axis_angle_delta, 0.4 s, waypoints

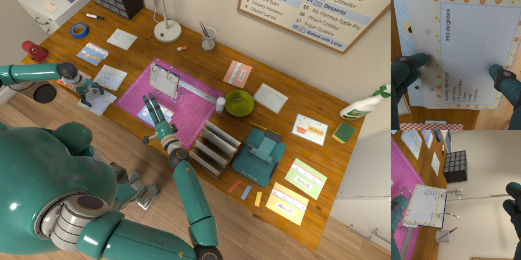R 391 -128 283, 45 88 -15, 17 8 98, 119, tips 0 -69 146, 12 67 147, -12 67 147. L 349 314 22, 0 0 -100, -100 -7 0, 82, tips 0 50 147, 12 -42 148, -12 -56 147. Base. Camera 212 -457 948, 28 20 -94, 54 -84 -1

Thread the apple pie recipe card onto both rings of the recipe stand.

right position: 0.0 0.0 0.0; gripper: 11.9; thumb: 0.0 0.0 0.0; index: 0.0 0.0 0.0; middle: 0.0 0.0 0.0
left position: 0.1 0.0 0.6; gripper: 8.1; thumb: 0.0 0.0 0.0; index: 0.0 0.0 0.1; middle: 0.0 0.0 0.0
base: 0.0 0.0 0.0
